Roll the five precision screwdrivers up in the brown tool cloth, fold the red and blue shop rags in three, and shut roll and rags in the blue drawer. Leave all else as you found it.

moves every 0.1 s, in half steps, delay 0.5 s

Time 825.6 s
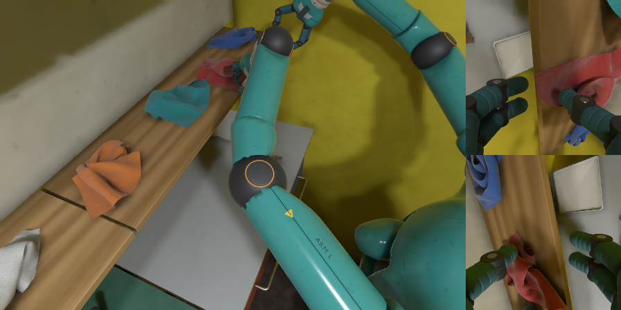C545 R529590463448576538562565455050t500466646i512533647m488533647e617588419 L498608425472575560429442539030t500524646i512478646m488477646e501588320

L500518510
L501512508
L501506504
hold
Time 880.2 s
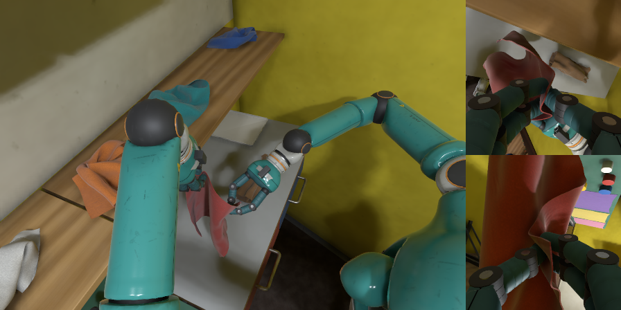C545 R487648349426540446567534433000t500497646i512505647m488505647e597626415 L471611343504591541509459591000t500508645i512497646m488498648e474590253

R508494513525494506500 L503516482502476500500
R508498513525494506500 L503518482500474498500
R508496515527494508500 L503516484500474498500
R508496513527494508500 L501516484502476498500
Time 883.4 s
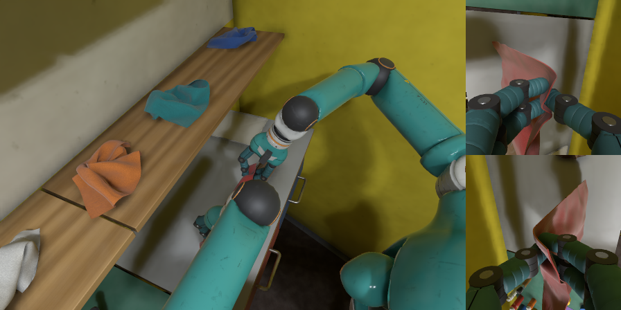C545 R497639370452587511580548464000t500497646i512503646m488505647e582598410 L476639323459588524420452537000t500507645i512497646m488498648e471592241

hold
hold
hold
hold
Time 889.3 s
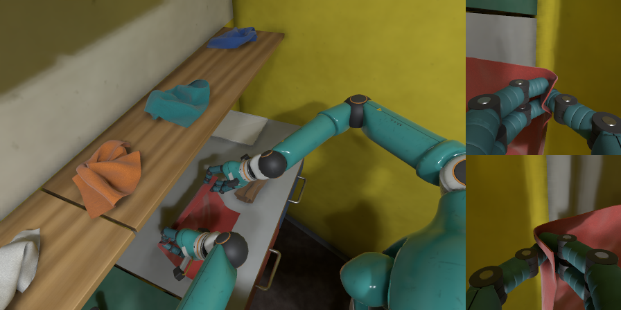C545 R466667386420555525550583477000t500497646i512503646m488506648e576625409 L443666336426555539450416523000t500507645i512497646m488498648e468614244

R473536514499500496500 L471536514499500496500
R473538514499500496500 L472538512499500496500e505514517
R474538512499500496500 L474538512499500496500
R476538512497502495500 L474536512499500496500
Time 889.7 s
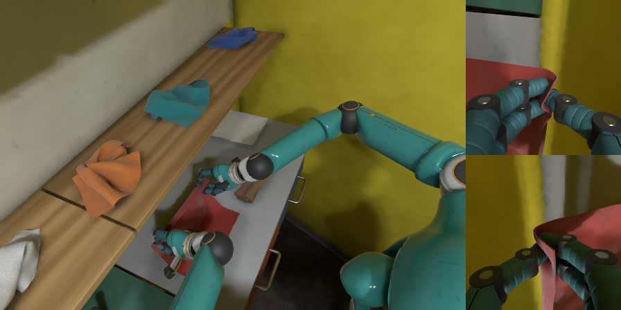C545 R459674390422557525552582476000t500497646i512503646m488506648e571628406 L436674340428557538448418524000t500507645i512497646m488498648e468618246

R480530509 L478532509
R485520506 L485520506498500498500
R493510505
L500502500
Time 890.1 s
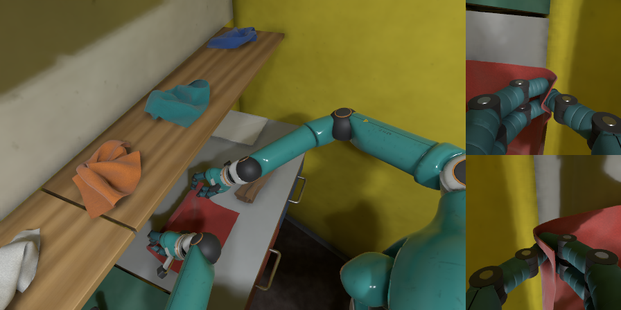C545 R452681392423560524555580475000t500497646i512503646m488506648e566631403 L430682342429560538445420525000t500507645i512497646m488498648e469622250

hold
hold
R500500500500500498500
hold
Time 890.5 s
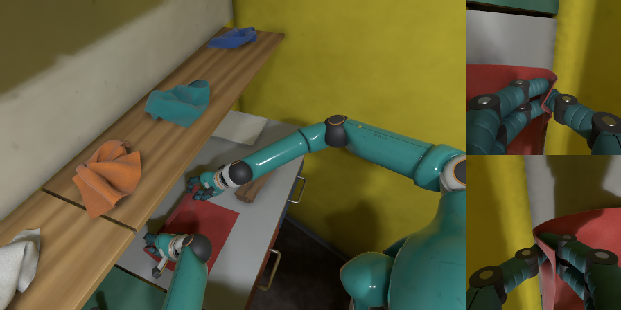C545 R448688394425562523556579474000t500497646i512503646m488506648e562634399 L425688344431562537443422525000t500507645i512497646m488498648e471626253

R502500498 L502502498
R509504497502502500500 L507504497
R515508496502504498500 L513508494
R521510495502506498500 L519510493498498502500
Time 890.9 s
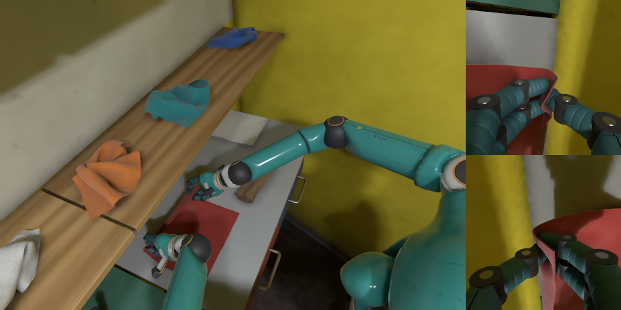C545 R448689395425562523556579474000t500497646i512503646m488506648e562634399 L425688345431562537443422526000t500507645i512497646m488498648e471626253

R521512493503504496500 L522512491
R521518493501502494500 L520518491496498497500
R517520493499502494500 L516520490497498493500
R517522495497502493500 L515522492497500491500
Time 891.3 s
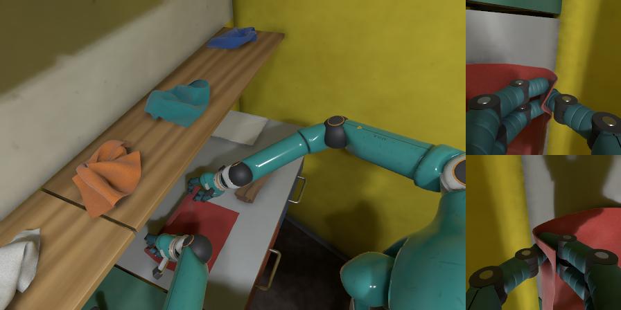C545 R449689394425562525556578474000t500497646i512503646m488506648e562634399 L426689344431562537443422526000t500507645i512497646m488498648e471626253

R515520494497500493500 L515520492497500491500
R515520494497500493500 L515520492495500493500
R515522494497500493500 L513522494495500493500
R513524494497500493500 L511524494497500493500e499502504
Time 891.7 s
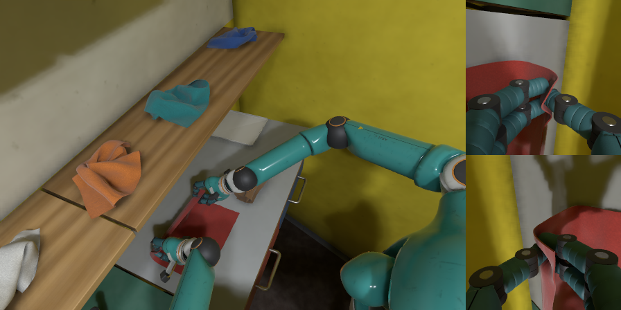C545 R453692393428564527558577473000t500497646i512503646m488506648e564635400 L430692342431563535442423527000t500507645i512497646m488498648e471627252

R511524496497500493500 L509524493497500493500
R511526496497500491500 L511524494497500493500
R511520498497500493500 L509522495497500493500
R509516497497500495500 L507518497
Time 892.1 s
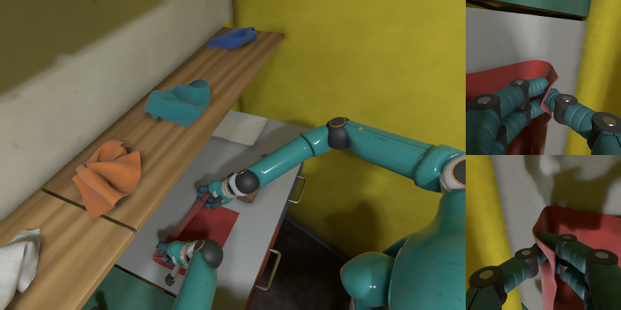C545 R457697391431568526562573471000t500497646i512503646m488506648e565636400 L434697341435568533438427529000t500507645i512497646m488498648e471629252

R504510499 L503510496
R502504500 L500504498
hold
R500500500
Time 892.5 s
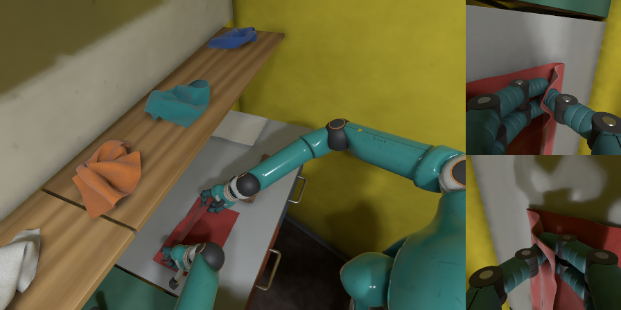C545 R459702390435572525565570470000t500497646i512503646m488506648e565638400 L436702340438572532435431530000t500507645i512497646m488498648e471630252

hold
R500498500t500512493i500492496m500490495 L502498498t500490496i500506497m500510495
R500496500t500499497i500503499m500501498 L505496497t500501498i500496499m500497497
R500492500t500484499i500515500m500513499 L505492497t500512500i500485500m500484499
R502492500t500482500i500520501m500512499 L502492498t500517501i500481501m500480500
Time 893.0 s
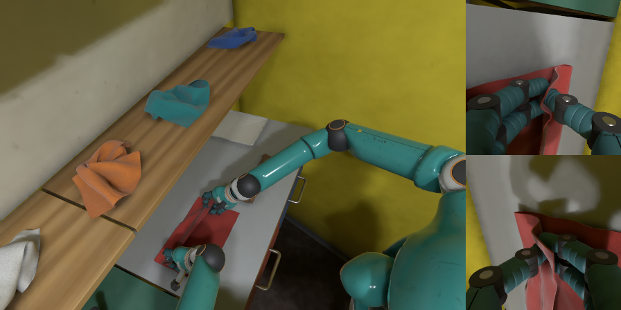C545 R460704390436573524566568469000t500497646i512503646m488506648e565638400 L437704339439573531434431531000t500507645i512497646m488498648e471631253

R502492498t500481501i500518501m500516500 L502492500t500515501i500484501m500482500
R502492498t500490500i500509500m500510500 L504492501t500508501m500491500
R509490495499500496500t500496500i500503500m500506500 L509490497499500496500t500502500i500497500
R520492489497500491500 L519492493495500491500
R529492486498500488500 L526492488494498489500
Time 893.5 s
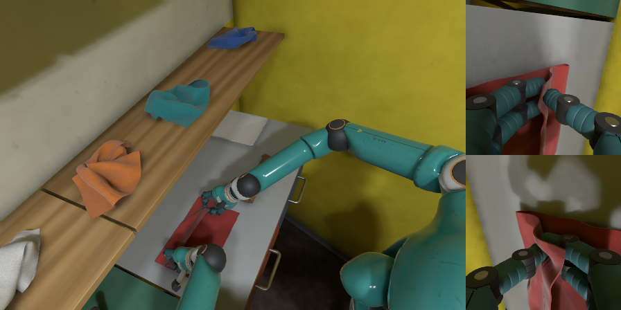C545 R460703390436573524566568469000t500493645i512507646m488509646e565638400 L438703339439573531434431531000t500510644i512492645m488493646e471631252

R533492485496502487500 L530492487494498489500
R531490485495502483500 L528490488492500485500
R529492486494502477500 L528490488487500480500
R527490484490502472500 L528490488486498475500
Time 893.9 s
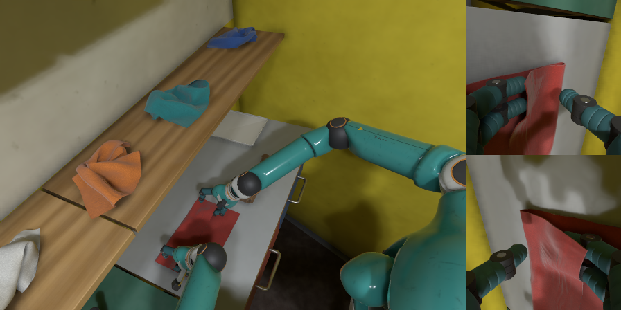C545 R461701389437574523567567469030t500476645i512523646m488523646e565636401 L439701338440574531433432531031t500524646i512477647m488477646e471630251

R529490484491502470500 L530490489484498471500
R527492486491502470500 L528492488484498471500e500480510
R522498487488500472500 L524498490486500473500e502486511
R518500489488500474500 L522504491488500474500
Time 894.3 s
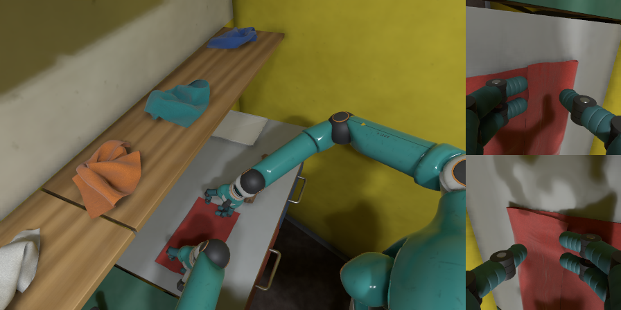C545 R468700386445580522573560466031t500476645i512523646m488523646e566633403 L445700336447580527427440533030t500524645i512477647m488477646e470627250

R518502491488500474500 L519502493488500474500
R518504489488500474500 L519504493488500474500
R518502491488500474500 L519504493488500474500
R518502489488500474500 L521504493488500474500
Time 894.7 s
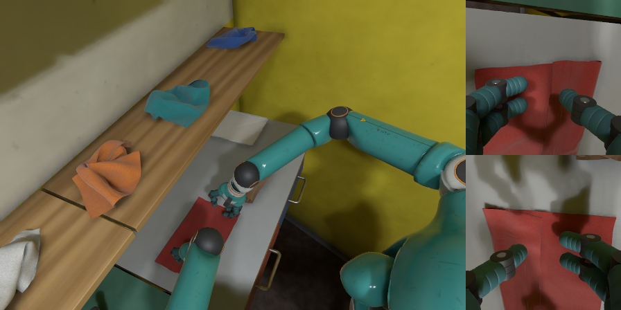C545 R474698383463591517583541462031t500476645i512523646m488523646e563628402 L451698333463591517417460538030t500524645i512477647m488477646e470623252

R518504489488500474500 L521504493488500476500
R513504492491500480500 L515502494491500480500
R507502497
L502500498498500498500
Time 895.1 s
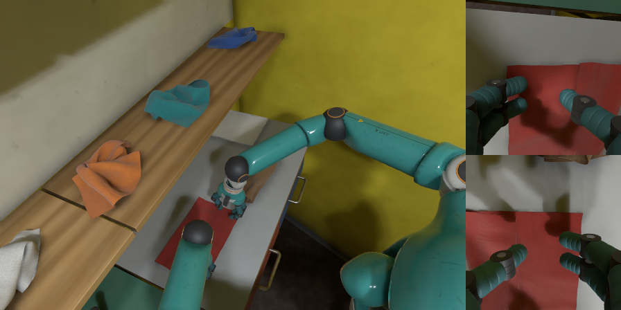C545 R479699381481598509589521459031t500476645i512523646m488523646e559627399 L456698331482598509411480541030t500524645i512477647m488477646e470623254

R500500500500500500500
hold
R500500500
hold
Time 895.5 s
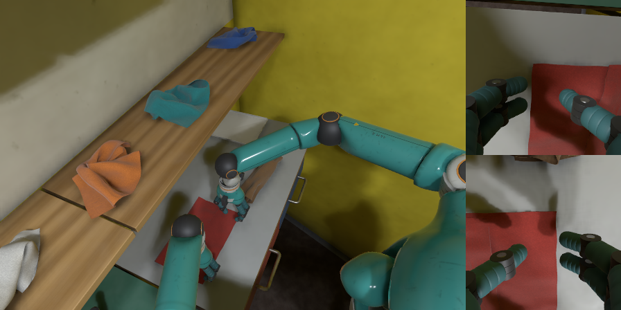C545 R483699378499600500591501458031t500476645i512523646m488523646e555627395 L461699330499600501409499542030t500524645i512477647m488477646e472624257

hold
R501508504 L498508500
R503514507 L498516500
R505518507 L498520500
R503518507 L498518502
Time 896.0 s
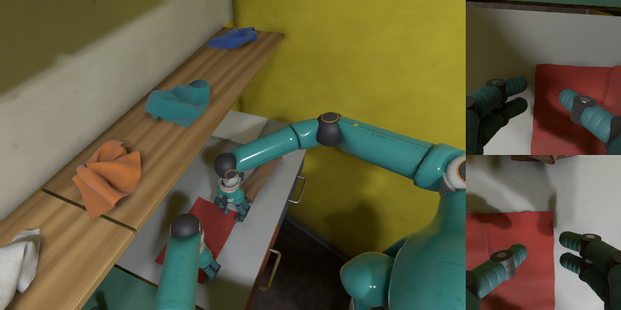C545 R483699378500600500591500458031t500476645i512523646m488523646e555627395 L461699329500600500409500542030t500524645i512477647m488477646e472624257

R503518507 L500520502
R503516507 L500518500
R503510505e500498502 L500510500
hold
hold
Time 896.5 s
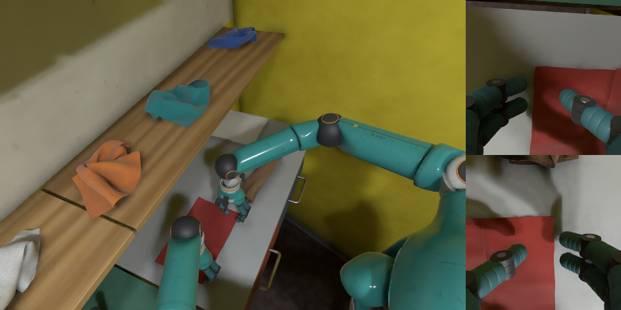C545 R484702379500600500591500458031t500476645i512523646m488523646e556629395 L461702329500600500409500542030t500524645i512477647m488477646e472626258

hold
R500502500 L500502500
R498504500 L500504500
hold
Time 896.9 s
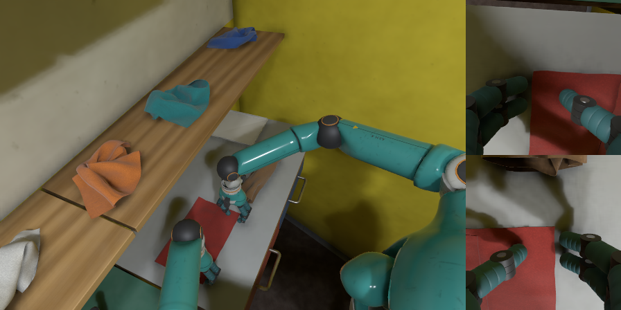C545 R484705380500600500591500458031t500476645i512523646m488523646e556630396 L461705330500600500409500542030t500524645i512477647m488477646e472628258

hold
hold
R500502500 L500502500
R500504500
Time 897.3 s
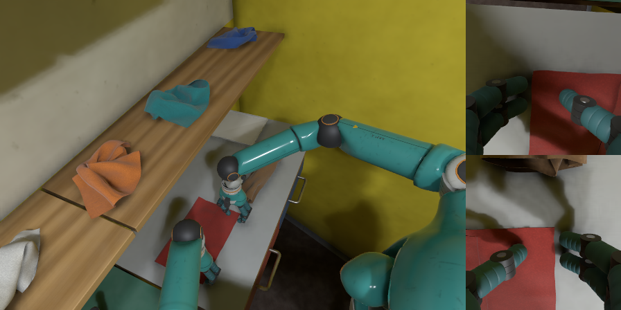C545 R484705380500600500591500458031t500476645i512523646m488523646e556629396 L461705330500600500409500542030t500524645i512477647m488477646e472628258

L498502500
hold
L500502500
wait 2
Ri500500501 L500504500
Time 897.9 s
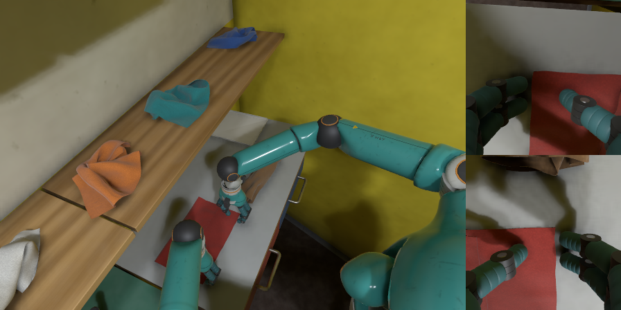C545 R484705380500600500591500458030t500476645i512523646m488523646e556630395 L461706330500600500409500542030t500524645i512477647m488477646e472628258

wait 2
Rt500505500i500495500m500496500 L498504502t500496500i500505500m500505500
R498504502 L496504501
R495504503t500505500i500495500m500496500 L496504501t500495500
R493504503t500505500i500495500m500496500 L496504501t500496500i500505500m500505500
R495504503t500505500i500496500m500496500 L496504501t500496500i500505500m500505500
R495504503t500505500i500496500m500496500 L496504501t500496500
Rt500505500i500496500m500496500 L496504501t500496500i500505500m500505500
R496504501t500505500i500496500m500496500 Lt500496500i500505500m500505500
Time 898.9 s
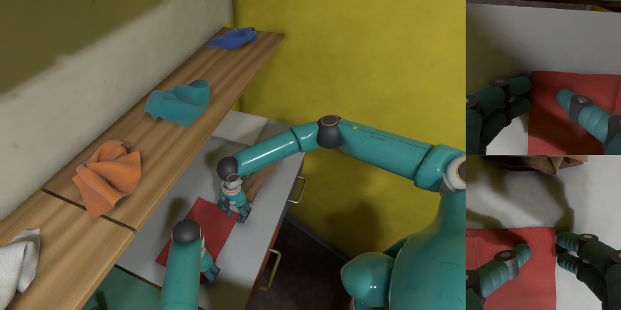C545 R484705380500600500591500458023t500480645i512520646m488520646e556630395 L460706330500600500409500542023t500521645i512481646m488481646e473628259

R496504501t500505500i500496500m500496500 L498504502t500496500i500505500m500505500
R498504502t500505500i500496500m500496500 L496504501t500496500i500505500m500505500
R498504502t500505500i500496500m500496500 Lt500496500i500505500m500505500
R498504502t500505500i500496500m500496500 L498504502t500496500i500505500m500505500
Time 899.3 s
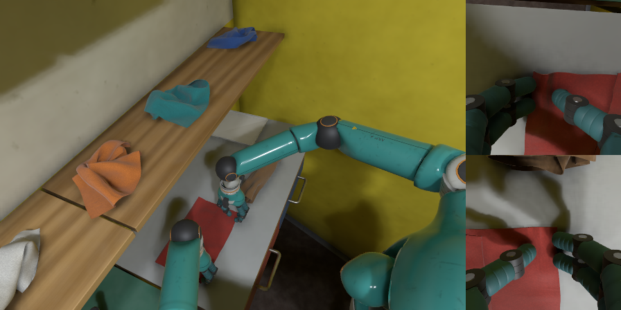C545 R483705381500600500591500458014t500485645i512516646m488516646e555630395 L459706330500600500409500542014t500516645i512485646m488485646e473628259

R498504502t500505500i500496500m500496500 L498504502t500496501i500505500m500505500
R498506502t500505500i500495500m500495500 L498504502t500496501i500505500m500505500
Rt500506500i500495500m500495500 L498504502t500495500i500506500m500506500
Rt500501499i500494499m500494499 Lt500498499i500503499m500503499
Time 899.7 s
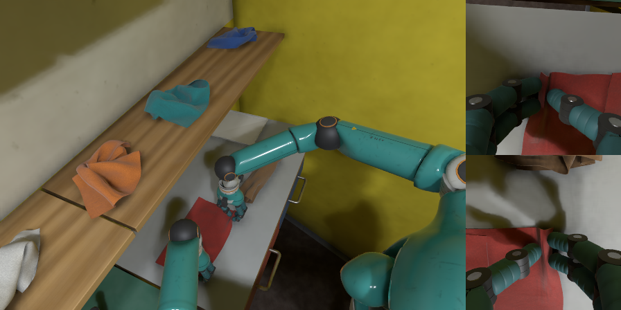C545 R482705381499600500591501458004t500490646i512511646m488512646e554630394 L458706330500600500409500541004t500512645i512491646m488491647e473628260

Ri500493499m500493499 Lt500493497i500507497m500507497
Ri500492499m500497499 Lt500490496i500509496m500509496
Rt500503499i500497499m500497499
Rt500507498i500496498m500495498
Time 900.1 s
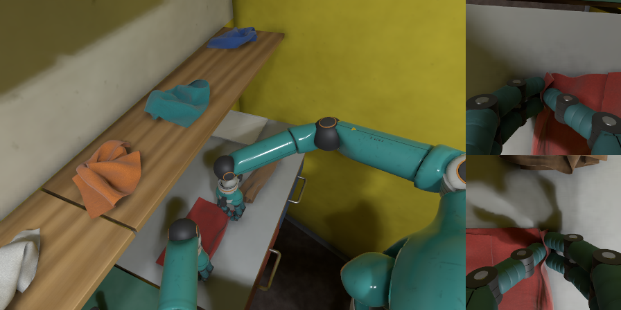C545 R482705382499600500591501458000t500494646i512509647m488509647e554630394 L458706331500600500409500542000t500509646i512493648m488494648e473628260

Rt500510496i500494497m500493497
hold
R500506502t500510495i500492496m500492496 Lt500490496i500509496m500509496
R500502502t500514493i500489495m500489495 L498500502t500486493i500513494m500513494
R497494504502500502500t500515493i500488495m500489495 L496494501502500502500t500485493
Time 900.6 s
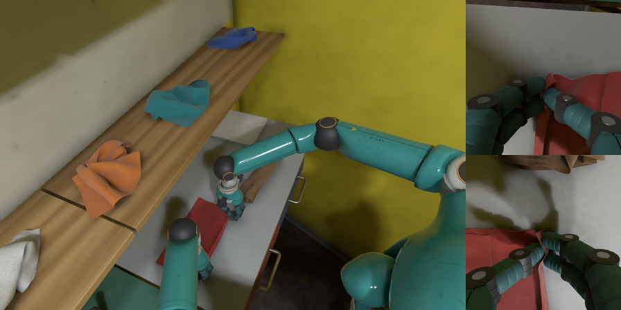C545 R482705381500600500591500458000t500492646i512506648m488507648e554630393 L458706331500600500409500542000t500509646i512494648m488494648e473628260

R493484505501500504500m500489495 L493484503501500504500i500513494
R493476505503500507500 L491474503503500507500
R493478505503500507500 L491474503503500507500
R491480507503500507500 L489478504503500507500m500513494
R487482508503500509500 L485480506503500509500
R485482508505500509500 L485480506505500509500
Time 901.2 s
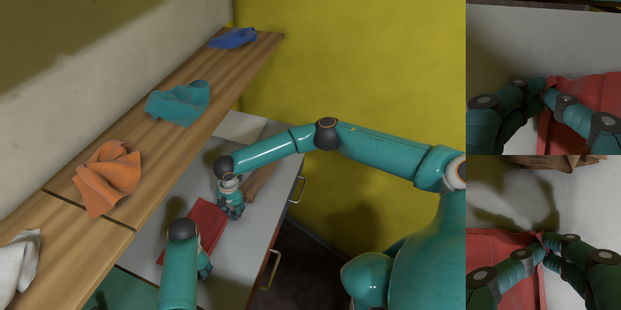C545 R481705382499600500591501458000t500493646i512507647m488506647e554630394 L457705331499600500409499542000t500508646i512495648m488494648e473628260

R485482506505500509500 L485480506504500511500
R485484506504500511500 L483482507504500511500
R485488508504500511500 L480488509505500509500
R480492511505500509500 L476490510505500509500
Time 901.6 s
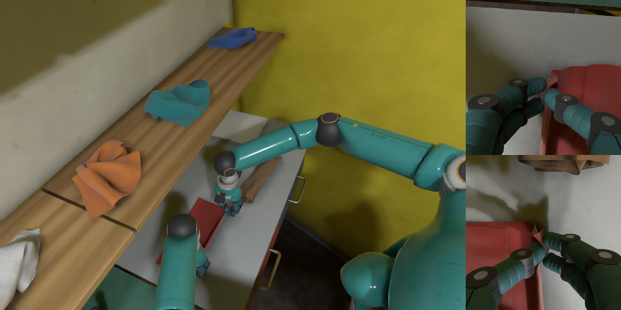C545 R479700383494600503591506458000t500493646i512507647m488506647e555627395 L455700332494600503409494542000t500508646i512495648m488495648e472625259

R478492511505500509500 L476490510504500511500
R480494511505500509500 L476492510504500511500
R480496511504500511500 L478498511505500509500
R478500511505500509500 L476502510505500509500
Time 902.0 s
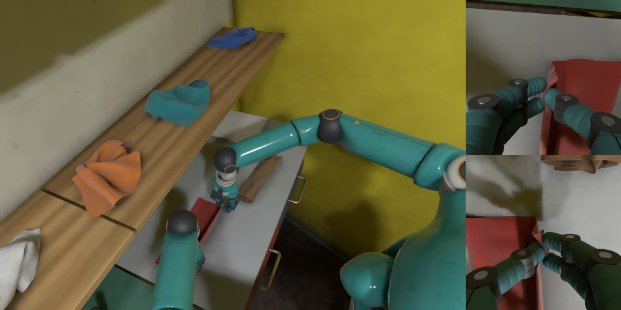C545 R476696384487599506590514459000t500493646i512507647m488506647e556625396 L452695334487599506410486541000t500508646i512495648m488495648e472622258

R478506511505500509500 L476506508503500509500
R478510511503500509500 L476508510503500509500
R478512511503502507500 L476510510505500507500
R478510511503500507500 L476512510503500507500
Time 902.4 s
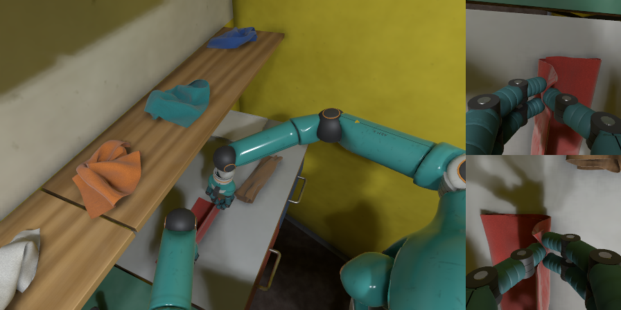C545 R471694386480598509589522460000t500493646i512507647m488506647e555625396 L447693336480597509411478541000t500508646i512495648m488495648e472621259

R478512511503500507500 L478514509503498507500
R482516509 L480516509
R483518507502500502500 L480518509502500502500
R482518509502500502500 L480520509
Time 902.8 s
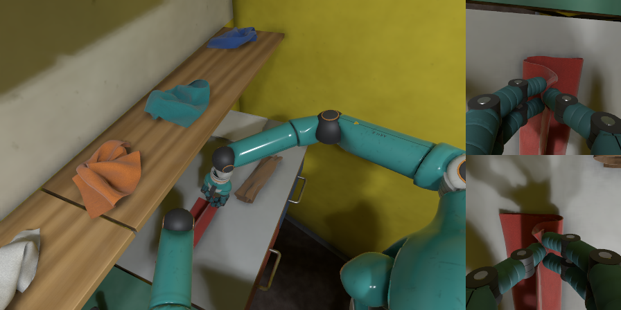C545 R466694389474596512587529460000t500493646i512507647m488506647e554626395 L441694338474596512413471540000t500508646i512495648m488495648e472621260

R485522508 L483522505
R487522508 L485524506
R489518504 L487518504
R493514505 L493512505
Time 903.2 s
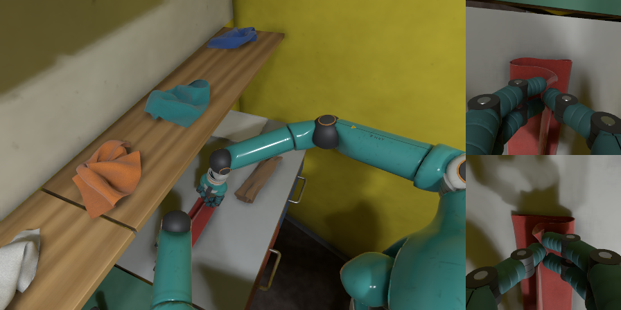C545 R462697391470594513586533461000t500493646i512507647m488506647e552628393 L437696340470594514414467539000t500508646i512495648m488495648e473624262

R495508503 L496506501
hold
R500500500
hold
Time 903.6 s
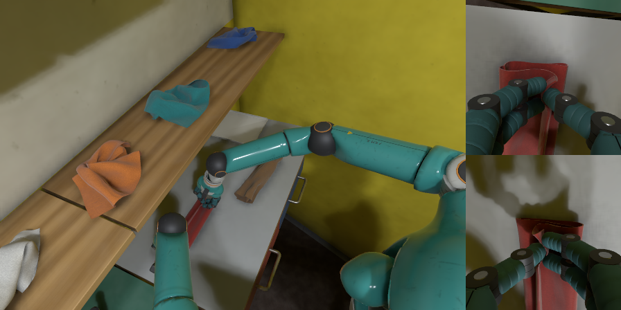C545 R458701392469594514586534461000t500493646i512507647m488506647e549631389 L433701342469594514414466539000t500508646i512495648m488495648e475627266

hold
R502502500
R506500499 L502502498
R509500497498500498500 L505502497498500498500
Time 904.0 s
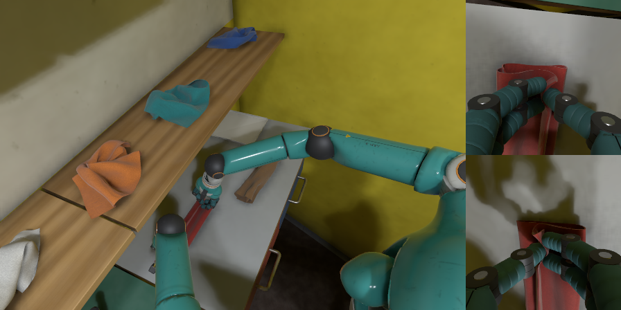C545 R457703393469594514586534461000t500493646i512507647m488506647e548632387 L432702343469594514414466539000t500508646i512495648m488495648e476628267

R511500498499500496500 L507500495499500496500
R511502496499500496500 L507500495499500496500
R513500496499500496500e503492505 L505502495497500495500
R511500498e501492504 L503502496
R506498499498500498500e500494502 L502500498
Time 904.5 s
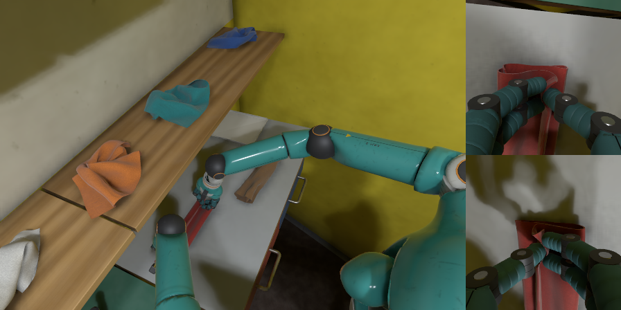C545 R458703393469594514586534461000t500493646i512507647m488506647e549632388 L432703342469594514414466539000t500508646i512495648m488495648e476628267

Re500500502
hold
R500500502 L498500498
hold
